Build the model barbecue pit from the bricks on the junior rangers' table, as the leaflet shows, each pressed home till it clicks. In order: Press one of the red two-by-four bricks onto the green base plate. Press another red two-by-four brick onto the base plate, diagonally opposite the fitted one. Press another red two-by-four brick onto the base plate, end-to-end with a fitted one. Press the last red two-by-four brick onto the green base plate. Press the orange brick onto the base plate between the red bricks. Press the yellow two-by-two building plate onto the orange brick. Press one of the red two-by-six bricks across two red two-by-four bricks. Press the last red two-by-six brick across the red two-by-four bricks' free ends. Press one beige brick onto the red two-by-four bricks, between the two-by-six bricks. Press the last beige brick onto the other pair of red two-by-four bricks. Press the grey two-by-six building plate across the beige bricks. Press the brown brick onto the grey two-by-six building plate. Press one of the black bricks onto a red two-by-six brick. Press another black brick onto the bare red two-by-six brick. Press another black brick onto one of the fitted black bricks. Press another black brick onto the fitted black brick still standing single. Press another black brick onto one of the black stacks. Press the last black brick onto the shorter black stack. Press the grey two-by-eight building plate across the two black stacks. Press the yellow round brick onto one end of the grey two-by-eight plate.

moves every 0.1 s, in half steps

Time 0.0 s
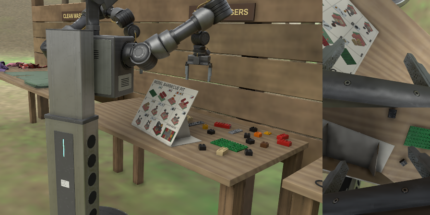C513 R549561671500600500591500459110e559474612 L459556687500600500409500541110e410470723

L500500500500500500460
L497492497495506496460
L490480493487514488460
L484470491480520482460
L480466490477522479462
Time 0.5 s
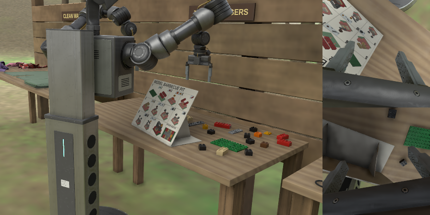C513 R549561671500600500591500459110e559474612 L458552686507599491413511548069e404470728

L482464491475522478500
L482464489475524478500
L484464489478524477500
L482464489480524475500
L482464489480522475500
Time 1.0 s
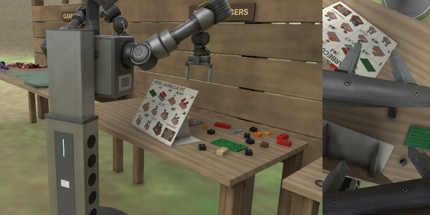C513 R549561671500600500591500459110e559474612 L454543684522593471428536560053e388476740

L482464489480520475500
L488472492485516481500
L493484496
hold
L501500496500500500500
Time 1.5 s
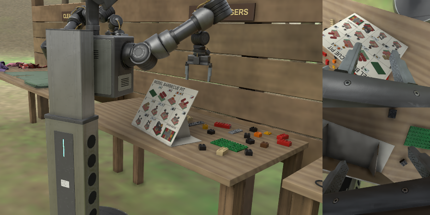C513 R549561671500600500591500459110e559474612 L451539682529588461438548562053e379481746

hold
L500500500
hold
R500498500
R506498495500502500500
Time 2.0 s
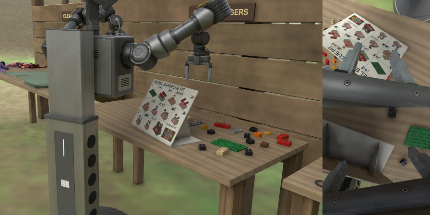C513 R549561671500600500591500459110e559474612 L452539682529588461438548562053e379481746

R513496491502504499500
R520496489502506499500e500500479
R525494484503508497500e497498474
R531494480503510497500e497498468
R536494475505510497500e497502460
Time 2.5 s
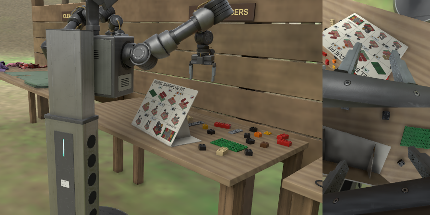C513 R555560668502600502589500454110e559475607 L452539682529588461438548562053e379481746

R542494470505512497500e499504454
R545494465507514498500e498508449
R547496459507516498500e497510445
R548500456507518498500e497516439
R549504452506518500500e497520439
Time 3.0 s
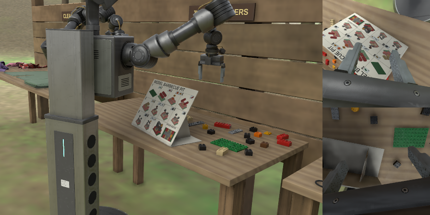C513 R566559659503600508582502443110e559477594 L452539682529588461438548562053e379481746

R548510449508518500500e497526437
R548514447508518502500e498530435
R545522444508518502500e499538437
R541528445507518504500e501544440
R534536447507516504500e502550442
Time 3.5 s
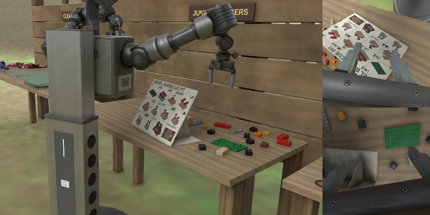C513 R576564646502599514573508432110e559485579 L452539682529588461438548562053e379481746

R528544452508514507500
R525552457508512509500e505562456
R519558464505508510500e507566462
R515564471505506510500e508568471
R506568481505504510500e511574476
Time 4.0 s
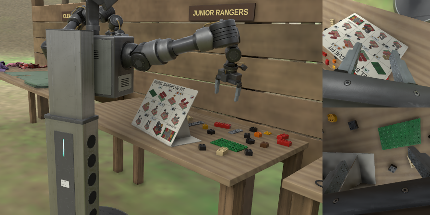C513 R581577638496598520567518428110e560500569 L452539682529588461438548562053e379481746

R501570490505502510500e513572485
R497570497504498509500e515570498
R494568505502496509500e517568507
R492566512500494508500e519566514
R490562520500490506500e519560520
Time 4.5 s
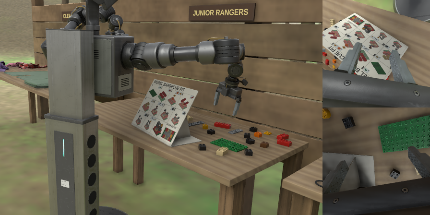C513 R580593638488597522567524430110e564516568 L452539682529588461438548562053e379481746

R489558524498488506500e521550529
R490552526499486504500e522544533
R492546529498484501500e522538540
R496538530496484499500e519528541
R496532530494484498500e519520543
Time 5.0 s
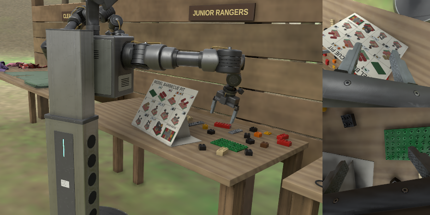C513 R579604645483597518575524438110e568526576 L452539682529588461438548562053e379481746

R500526527495484496500e517514542
R505520526495482494500e516510540
R510514524494484492500e513508541
R513510520492484491500e513494541 Le500498500
R516504517492486491500e512490539
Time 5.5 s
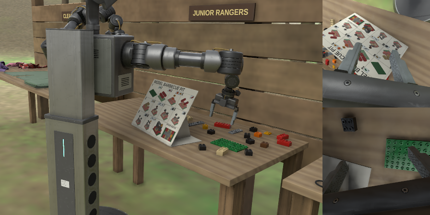C513 R580609650486598512583518447110e572529586 L452539682529588461438548562053e379480746

R521498514493486490500e510480538 Le496500499
R524492511491486487500e509478534
R521492506491488489500e506480529
R522492504493490490500e503478526
R522490502494492492500
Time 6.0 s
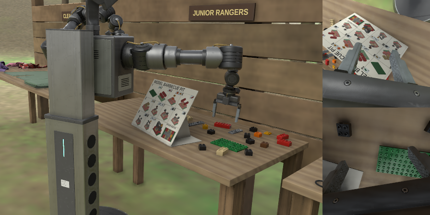C513 R585607653494600504589508455110e573524593 L452539682529588461438548562053e379480746

R522488502494492492500
R519490499494494492500
R516490501496496493500e501484513
R513492499498496493500
R510492501497498495500
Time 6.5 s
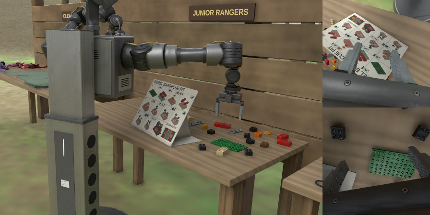C513 R590605653499600501591501459110e574521596 L452539682529588461438548562053e379481746

R504496499
R502498499498500499500
hold
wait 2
B500500498
B500500492
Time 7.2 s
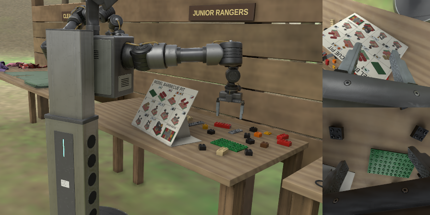C513 R590605652500600500591500459110e574520597 L452539682529588461438548562053e379481746

B500500482
B500500470
R501500496 B500500458
B500500449
R501500496 B500500440
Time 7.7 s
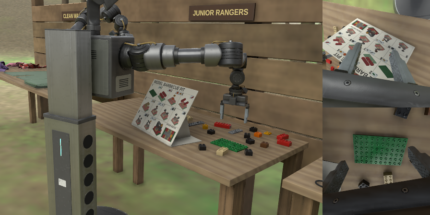C513 R592605632500600500586500449110e570520579 L458539677524588458446548569053e393481749

L501500498 B500500433
R499500498 B500500426
B500500421
B500500417
B500500415
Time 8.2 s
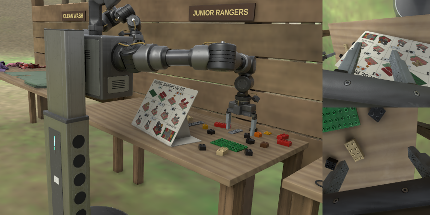C513 R588605584500600500569500428110e553520539 L471539664513588453465548581053e427481750

B500500416
R498498499 B500500417
B500500419
B500500425
B500500431
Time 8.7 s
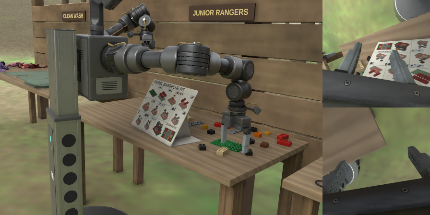C513 R570605536500600500546500411110e523520503 L481539645499588452490548587053e463481741

B500500437
R501498502 B500500445
R501500502 B500500456
B500500466
R501500504 B500500477
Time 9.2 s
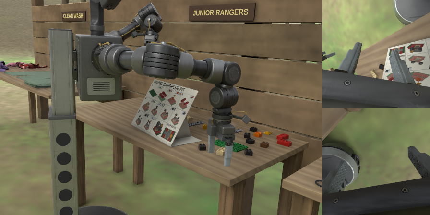C513 R552605509500600500529500404110e499520485 L484539633490588453506548588053e484481730

B500500488
R503498505 L499500504
hold
hold
hold
